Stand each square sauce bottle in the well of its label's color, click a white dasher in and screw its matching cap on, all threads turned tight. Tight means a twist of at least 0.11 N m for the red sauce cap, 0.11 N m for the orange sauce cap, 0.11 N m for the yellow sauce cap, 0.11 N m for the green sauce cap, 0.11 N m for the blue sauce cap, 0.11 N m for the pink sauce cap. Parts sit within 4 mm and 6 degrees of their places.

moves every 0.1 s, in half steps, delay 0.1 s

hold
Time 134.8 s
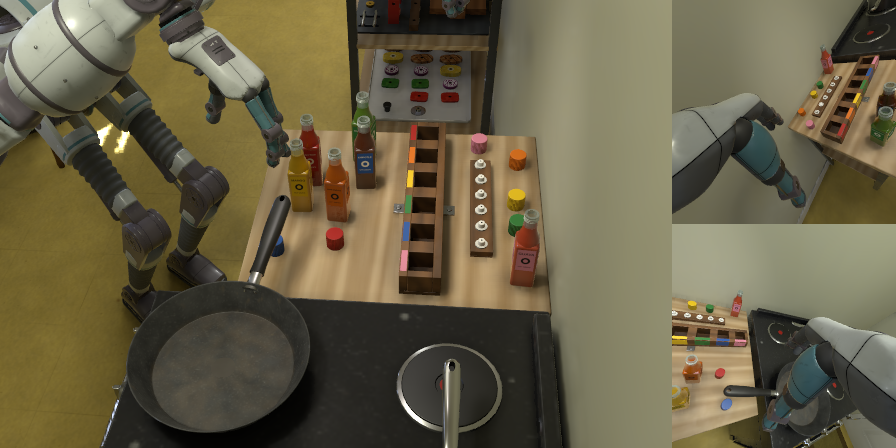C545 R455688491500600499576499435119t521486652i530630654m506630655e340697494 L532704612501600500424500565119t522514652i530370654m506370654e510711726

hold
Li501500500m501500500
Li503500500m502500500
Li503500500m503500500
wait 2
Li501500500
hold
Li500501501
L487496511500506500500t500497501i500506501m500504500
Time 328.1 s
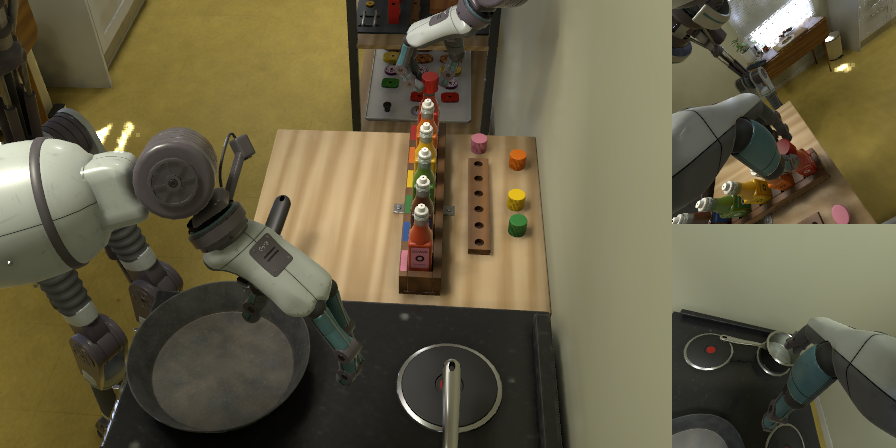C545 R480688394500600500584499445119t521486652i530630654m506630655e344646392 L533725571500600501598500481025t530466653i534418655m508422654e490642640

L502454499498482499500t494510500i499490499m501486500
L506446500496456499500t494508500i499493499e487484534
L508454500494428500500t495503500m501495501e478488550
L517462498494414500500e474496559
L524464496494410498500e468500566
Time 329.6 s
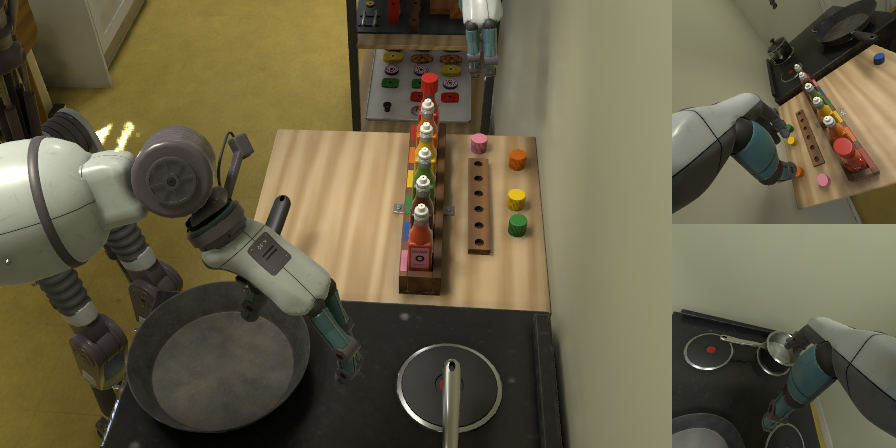C545 R480687394501600499584499445119t521486652i530630654m506630655e344646391 L556710564511599501496499600046t522475653i533409654m509409655e475639667

L575600474e544530429
L557612482e535540439
L536618491499500496500e525548451
L522622495e519552460
L513606497e513548468
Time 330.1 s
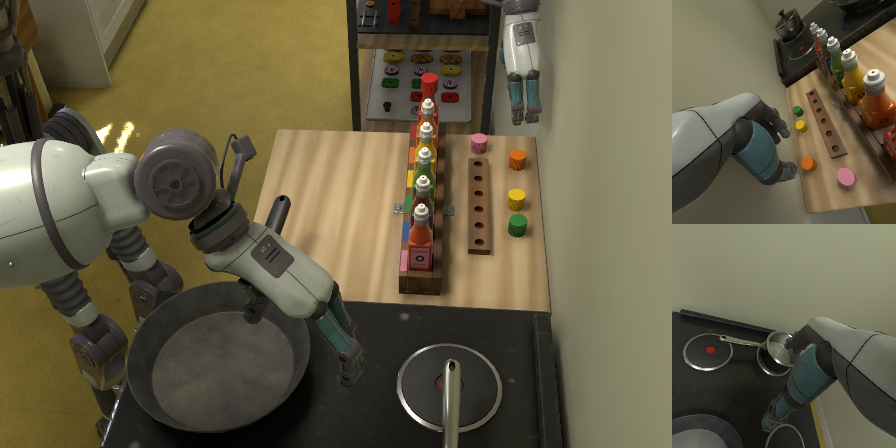C545 R480688394500600500584500445119t521486652i530630654m506630655e344647391 L574735558511599501492500600046t521475653i533409654m509409655e486647650

L505590497e508542477
L502552499e503524488
hold
hold
L498500501
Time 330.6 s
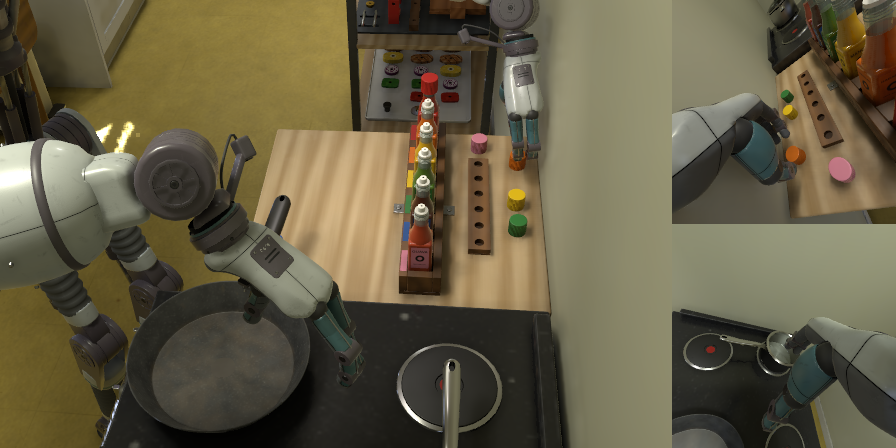C545 R480688394500600500584499445119t521486652i530630654m506630655e344646391 L576753557512599501492500600046t521475653i533409654m509410655e488656644

hold
hold
L502512499t500497500i500502500m500503500
L501524498t500495500i500504500m500505500
L498536499m500505500
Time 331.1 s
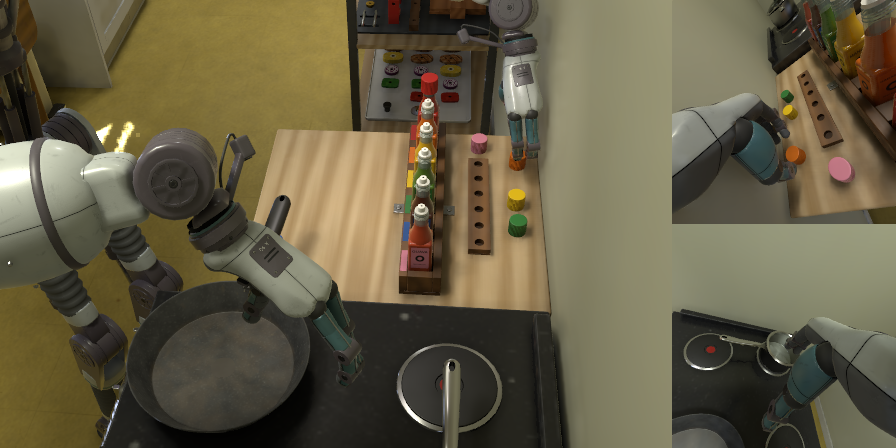C545 R480688394500600500584499445119t521486652i530630654m506630655e344646391 L576754557513599501492500600045t522474653i533409654m509410655e488656644

L500538500t500496500i500504500m500505500
L500532500t500496500i500504500m500505500
L500524500i500504500m500505500
Lt500496500i500504500m500505500
L498504499t500496500i500504500m500505500
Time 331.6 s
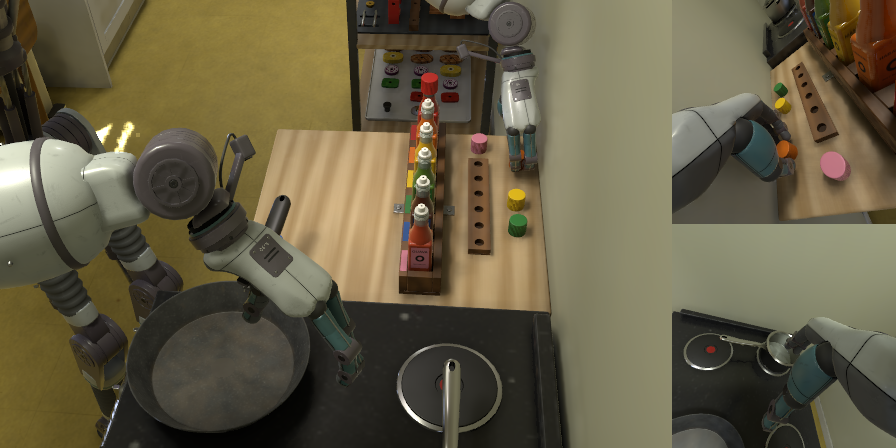C545 R480688394500600500584499445119t521486652i530630654m506630655e344646391 L576762557513599501492500600030t522468653i533416654m509418655e488661642

Li500504500m500505500
Lt499501500i500504500m500500499
Li500504500m500499499
Lt500493498i500501499m500504498
Lt501485497i500503499m500508498
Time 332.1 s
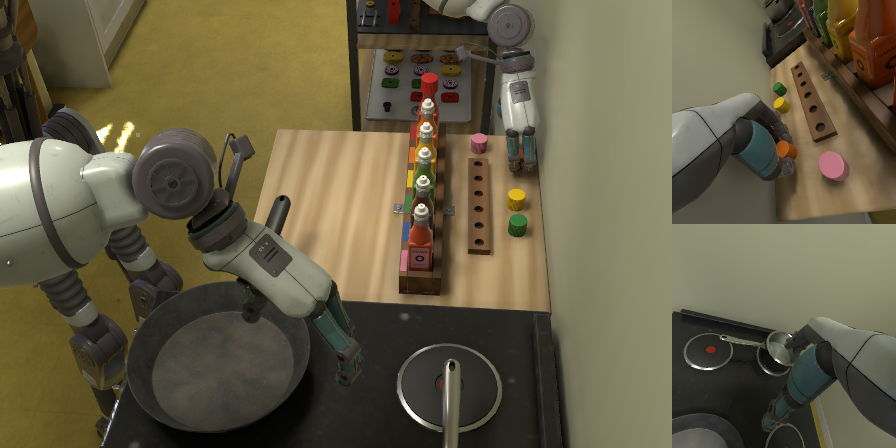C545 R480688394500600500584499445119t521486652i530630654m506630655e344646391 L576763557513599501492500600027t521468654i533421655m509421654e488661642

L500494500t502488498i500501499m500506499
L500464500t501488497i499503499m500506498e500476508
L500430500i499504499m499507498e498458516
L496398499t501488497i499505499m499508497e493446525
L490382499e490444530
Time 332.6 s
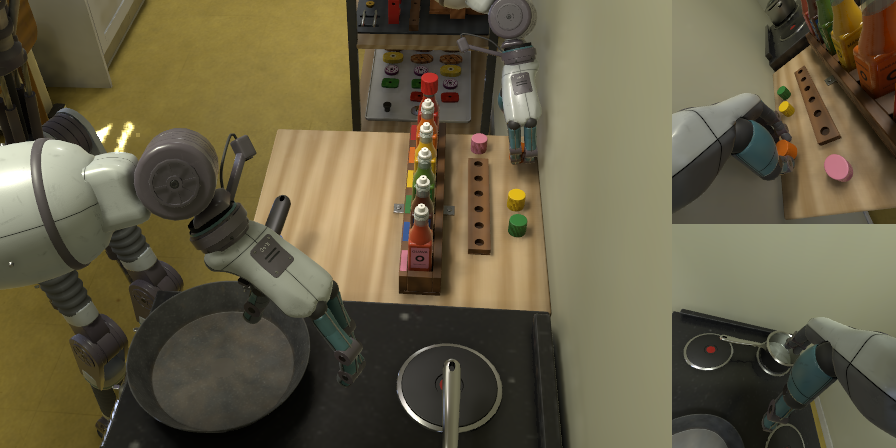C545 R480688394500600500584499445119t521486652i530630654m506630655e344647391 L576755557513599501492500600024t522465653i533420654m509421655e488657644

L484374500e486446536
L478374498t501487497i499506499m500508497e481448539
L466382497501492502500t501485496i499507498m500509496e476448543
L457394497501482502500t501484496m500510496e473450547
L462428496499468502500e475460541
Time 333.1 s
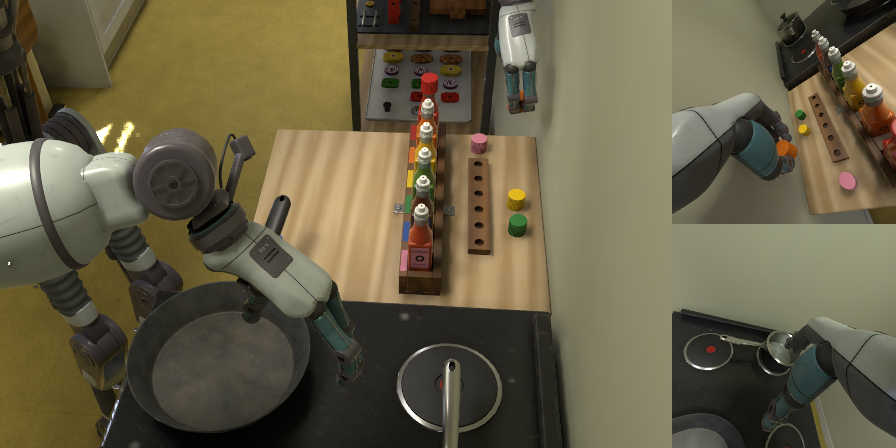C545 R480688394500600500584500445119t521486652i530630654m506630655e344646391 L571723557513599501490500599023t522465653i533420655m509422655e483642654

L474462497499454502500
L480478497499446502500
L480484497499446502500
L478488496500448500500e489500518
L476486496500448500500e492516516
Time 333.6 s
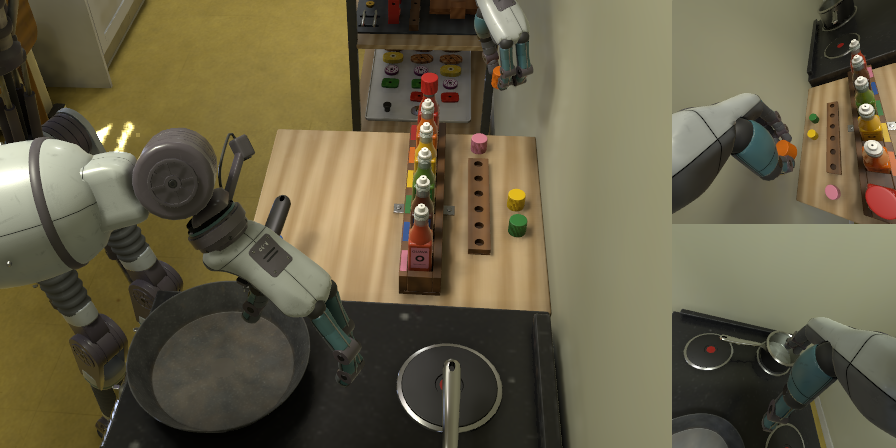C545 R480688394500600500584500445119t521486652i530630654m506630655e344647391 L563712556510599506452500587023t522465653i533421654m509422654e477634663

L474488497500444500500e494524513
L472488495500438500500e501524502
L470494496500432500500
L466496495502424501500
L460496494502416499500
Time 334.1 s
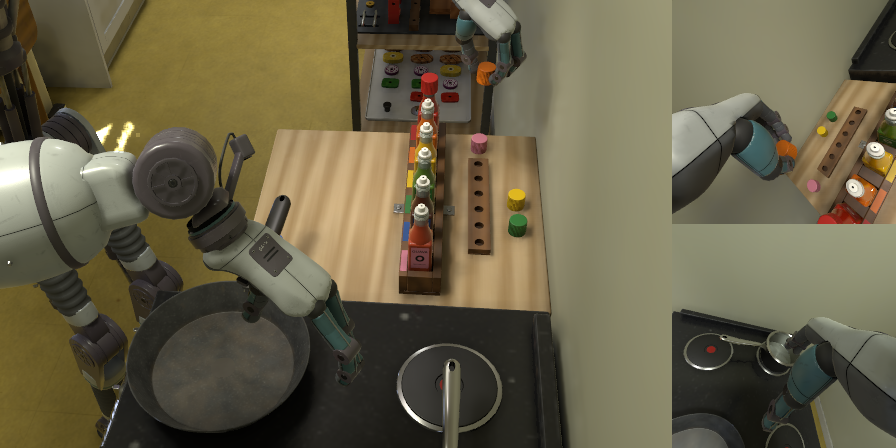C545 R480688394500600500584500445119t521486652i530630654m506630655e344647391 L555709556505599510413500550023t522465653i533421654m509422654e477639665

L456498494502410499500e532480440
L453502496502406501500
L454502494504406501500
L453508496505406503500e540490411
L455508496503406503500e535492414
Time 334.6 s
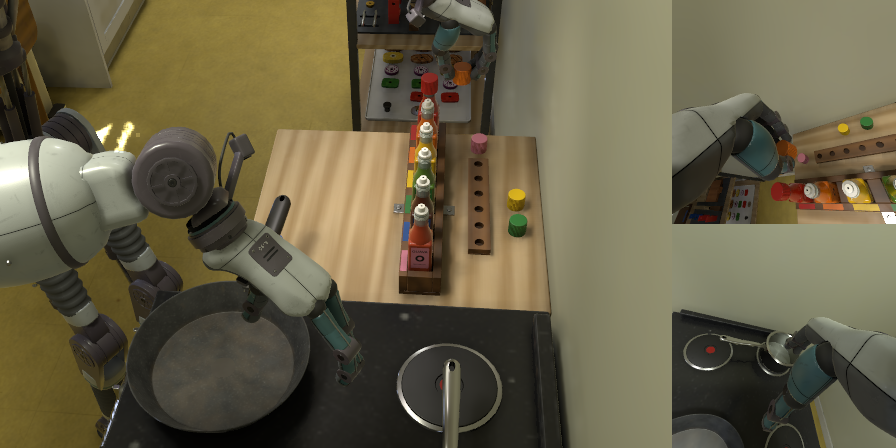C545 R480688394500600500584499445119t521486652i530630654m506630655e344646392 L544708554498600509404500471023t522465653i533421654m509422654e484636650

L455510496503406503500e530488417
L457520497503408503500e525468415
L463528498503408503500e521468421
L473526499503418503500e514472433
L484530500503434505500e511492449
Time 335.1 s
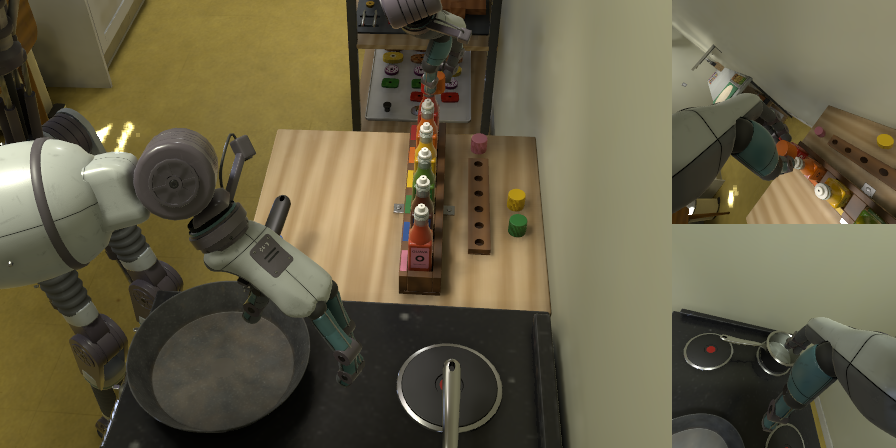C545 R480687394501600500584499445119t521486652i530630654m506630655e344646392 L533712553492600503458499409023t522465653i533421654m509422654e491630631

L494518498501456504500e506498469
L498512501501480504500e504504485
L499504502
Lt501487497i499505499m499509497
Lt501489498i500504499m499507497
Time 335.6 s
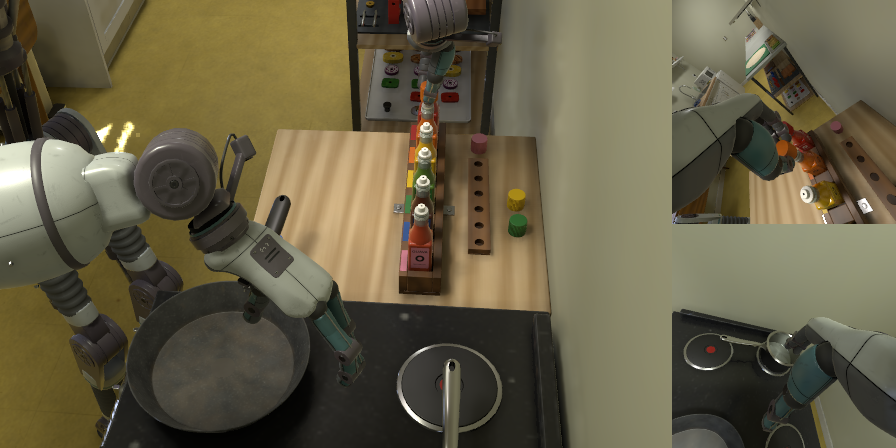C545 R480688394500600500584499445119t521486652i530630654m506630655e344646392 L531716553489599501490500400023t522465653i533421654m509422654e493630624

hold
L500502500
L498508501502500501500
L498516501
L498520501502500501500
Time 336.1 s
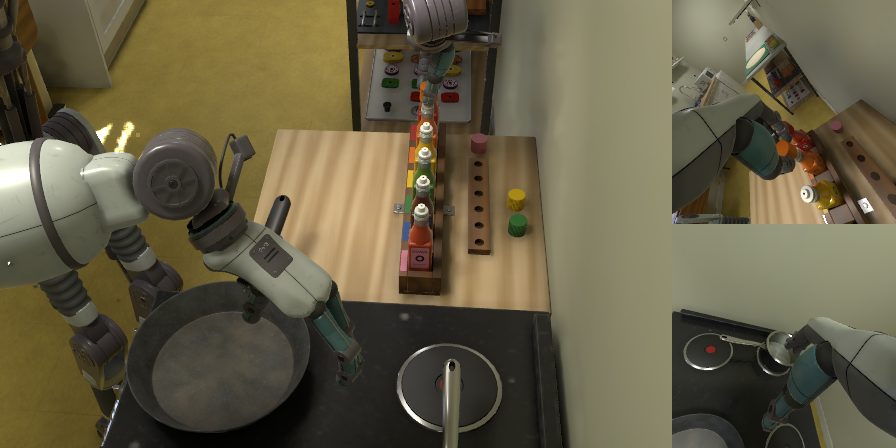C545 R480688394500600500584499445119t521486652i530630654m506630655e344646392 L531717553488599501490500400023t522465653i534421654m509423654e493630624

L500518500
L500516500
L500516500
L500516500
L500514500500504500500
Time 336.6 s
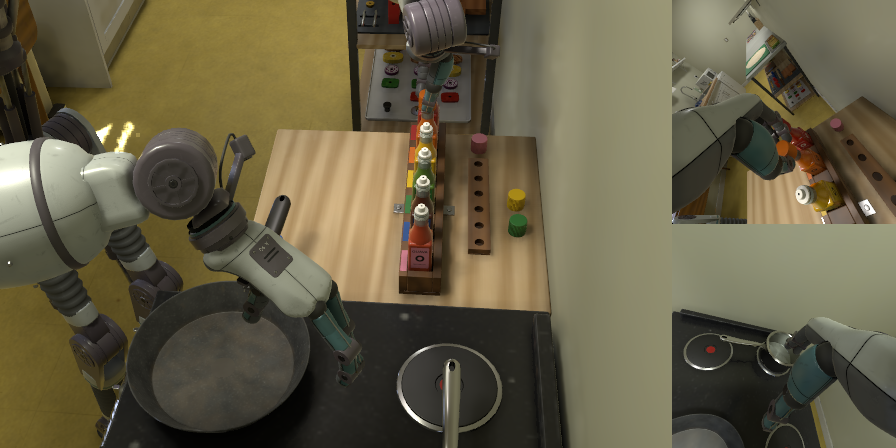C545 R480688394500600500584499445119t521486652i530630654m506630655e344646392 L530722554488599502490501400023t522465653i534421654m509423654e494632623

L499508498500530500500
L499506498500562500500t500487497m500507498e494486523
L498506499498590499500t501485496i499505498m500508497
L498506501498606499500t501484495i499506498e480482567
L498506501498614499500m500509497
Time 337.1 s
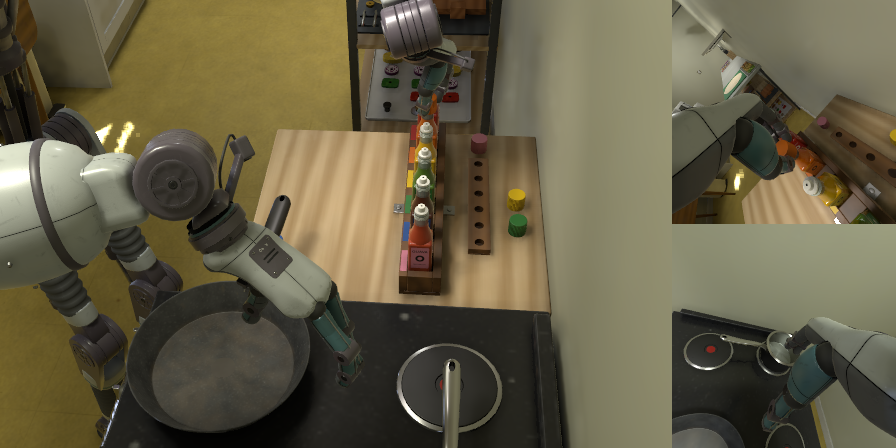C545 R480688394500600500584500445119t521486652i530630654m506630655e344647391 L530723553490599507453501412023t522465653i534421654m509423654e492631628

L498506501498618499500e463494600
L496506501498618499500
L496506501498616499500
L495506503498610501500e444528618
L497506503496602501500
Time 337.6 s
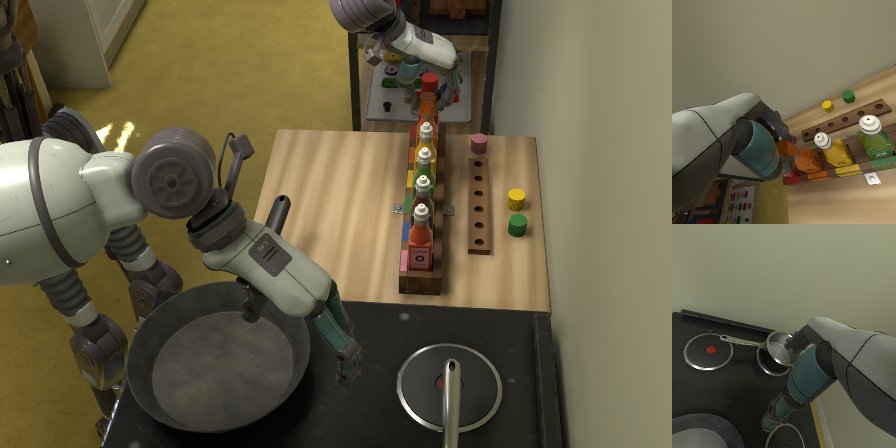C545 R480688394500600500584499445119t521486652i530630654m506630655e344646392 L530723553501599513400501497023t522465653i534421654m509423654e483631653

L498504501496590501500
L497504503496578501500e459520561
L499506502496570501500
L499506502498566501500
L499506502498562501500
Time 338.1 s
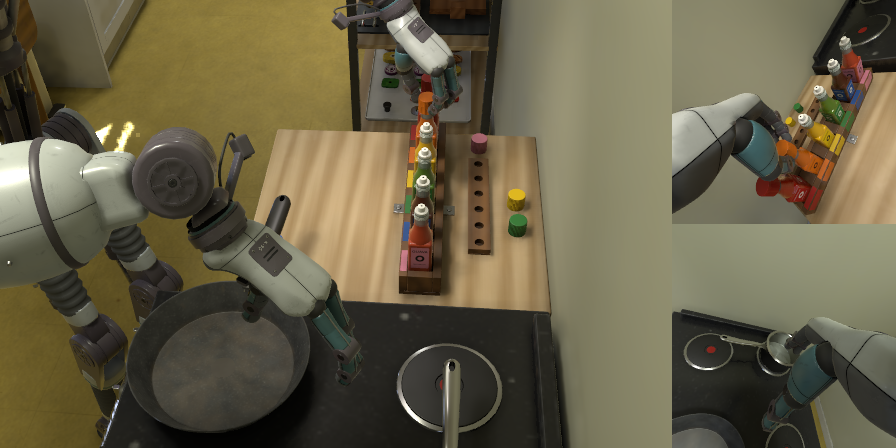C545 R480688394500600500584499445119t521486652i530630654m506630655e344647391 L530723554509599509427501568023t523465653i534421654m509423654e471635671

L499504502498556501500
L501504502499554502500e497512505
L502504501499554502500e499524504
L501506502499556502500e502530501
L499506502498556501500e508532492
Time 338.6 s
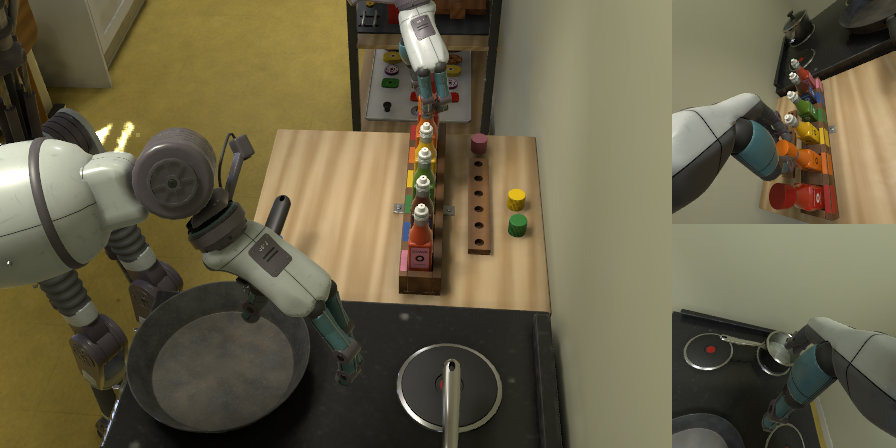C545 R480688394501600500584499445119t521486652i530630654m506630655e344646391 L530723554512599503471500596023t523465653i534421654m509423654e469639675

L499504502498556501500
L499504502499558502500
L502504501501564502500
L502506501501574502500
L502506501499584502500
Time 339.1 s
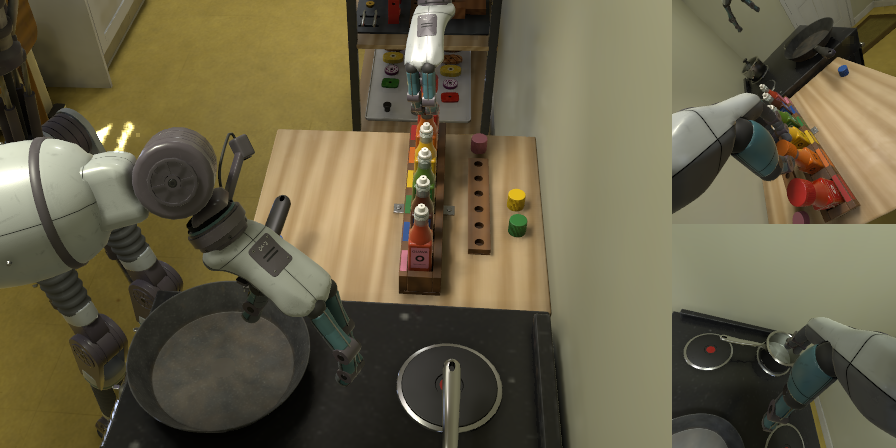C545 R480688394501600500584499445119t521486652i530630654m506630655e344646392 L530723554512599496523501597023t523465653i534421654m509423654e473644670

L502506501499596502500
L502506501502606501500e557502401
L502504501502600501500
L502504499503584503500e542496414
L500504500503552503500
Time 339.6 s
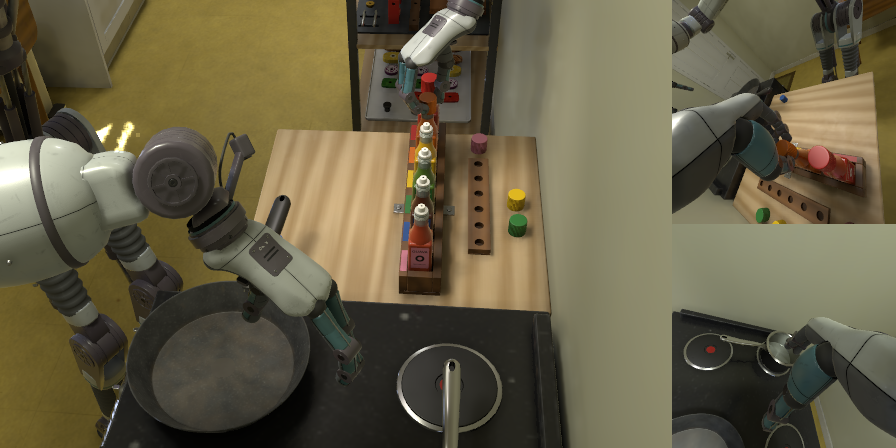C545 R480688394500600499584499445119t521486652i530630654m506630655e344646392 L530724554506599488589501546023t523465653i534421654m509423654e485645651

Lt500485497m499510496
hold
hold
L500502500t500487497i499505499m500507497
L500500500t500495499i500502500m500503499
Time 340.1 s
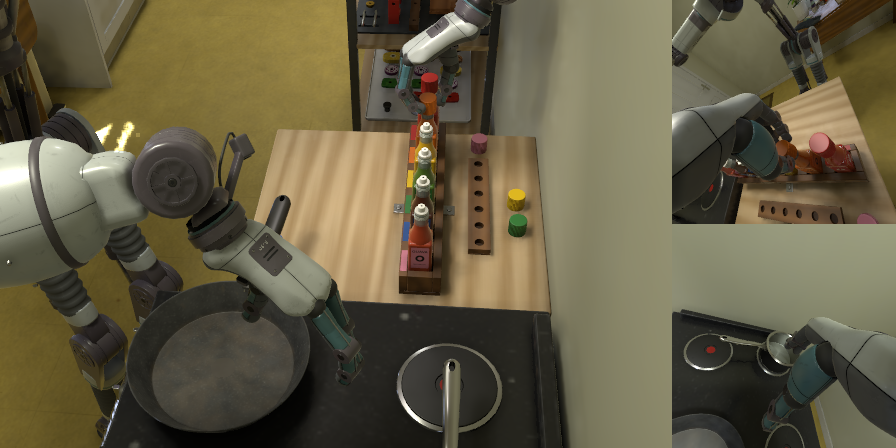C545 R480687394501600500584499445119t521486652i530630654m506630655e344647391 L530724554502599488597501525023t522465653i534421654m508423654e488645644

Lt500501500i500499500m501500500
Lm500499500
Lt500501500i500499500
L500500500500496500500i500499500m500499500
L500500500502470501500t500502500i500497500m500497500
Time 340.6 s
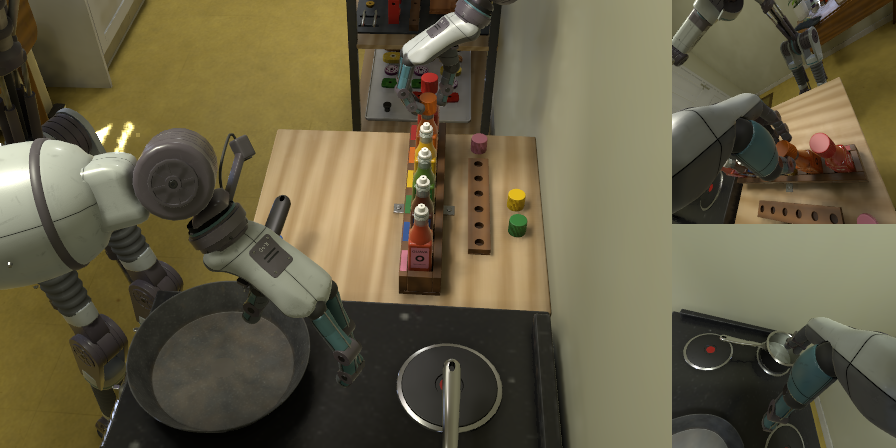C545 R480688394500600500584499445119t521486652i530630654m506630655e344647391 L530723554502599488597501525026t522467653i534419654m509422654e488645644

L500496500502440501500t500505500i500495500m500492500e475496553
L498492501502412501500m500492500
L498486501502396501500t499502500m500495500
L498488501501396502500e448494588
L498490499499404502500e451490576
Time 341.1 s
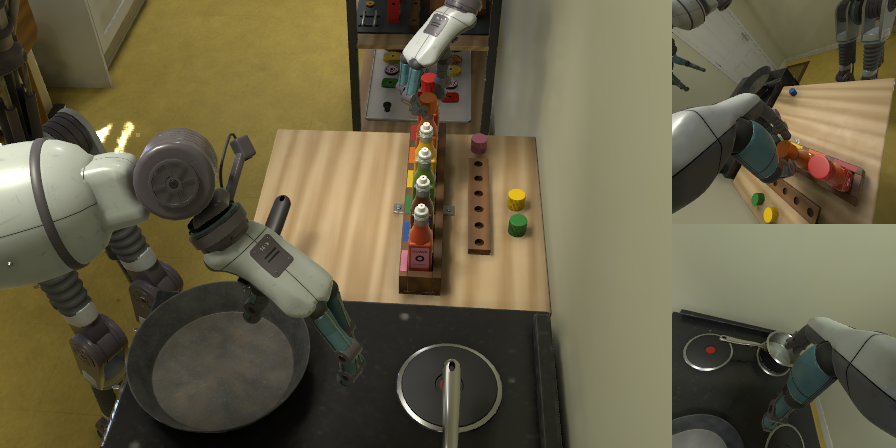C545 R480688394500600500584499445119t521486652i530630654m506630655e344646391 L530722554507600494566500575038t522472653i534414654m509413654e481644659

L499492496498414501500t500499500i500499501e456494563
L499498498498426501500e464500550
L501496498498432501500
L498498499498436501500
L498500499498438501500
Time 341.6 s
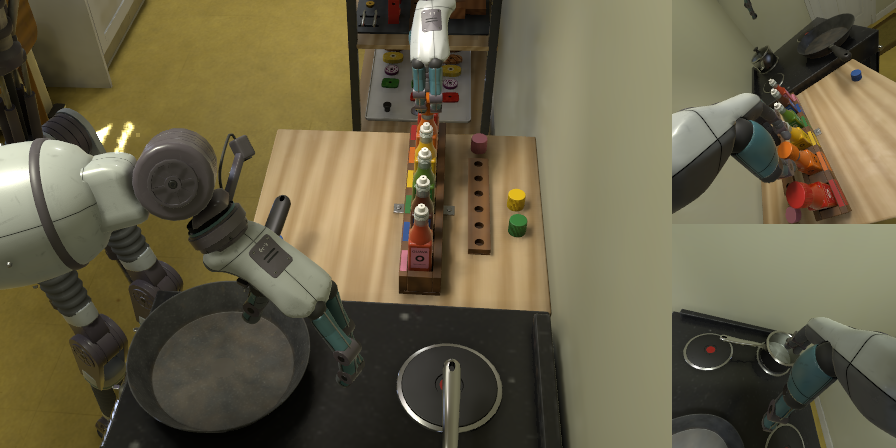C545 R480688394500600500584499445119t521486652i530630654m506630655e344646391 L530721554507600500497500600037t522471653i534413655m509413654e471643673

L499498498498438499500
L499500498498440499500
L499500498500440500500e494514509
L501500498499436502500e499524502
L501500498498432499500
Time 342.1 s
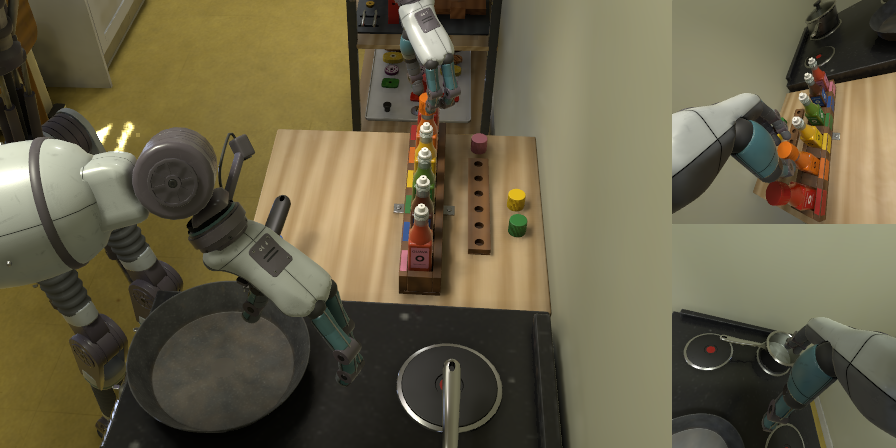C545 R480688394500600500584499445119t521486652i530630654m506630655e344646392 L530721554504600502445500583037t522471653i534413655m509413654e468644677

L500502500498430499500
L501498498500424500500
L501498498500416500500
L499500496500408500500
L499502496498396499500e558496416
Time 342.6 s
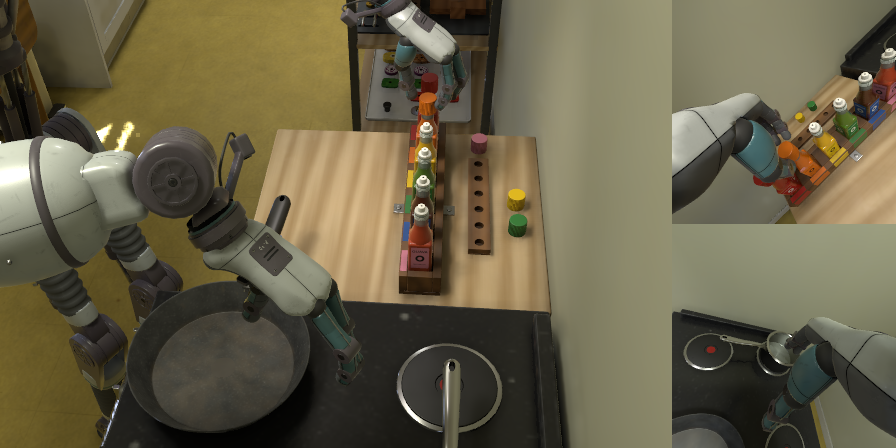C545 R480688394500600500584499445119t521486652i530630654m506630655e344646392 L530720554501600502405500530037t522471653i534413655m509413654e472647671

L501500496500392500500
L501500498502404499500e554488407
L499498498502428499500
L498498499502460499500
hold
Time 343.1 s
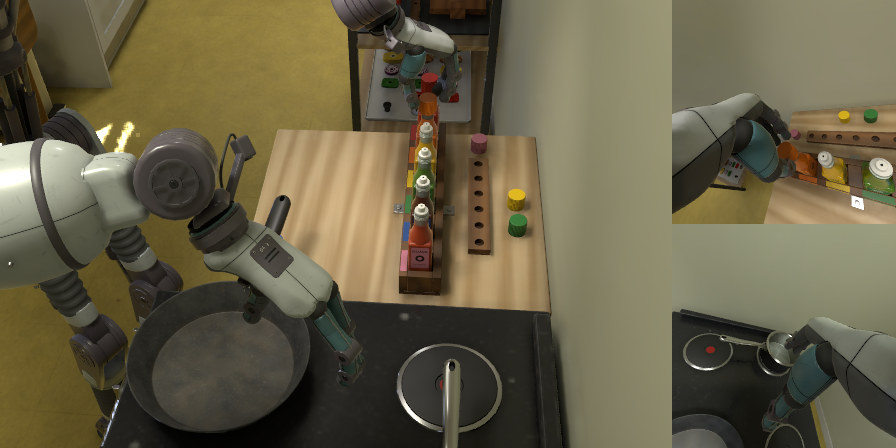C545 R480688394500600500584499445119t521486652i530630654m506630655e344646391 L530720553501600499415500448037t522471653i534413655m509413654e485645651

L499500502
hold
hold
L501508498t500498500i499503500m500501500
L501514498t500495500i499506500m500504500
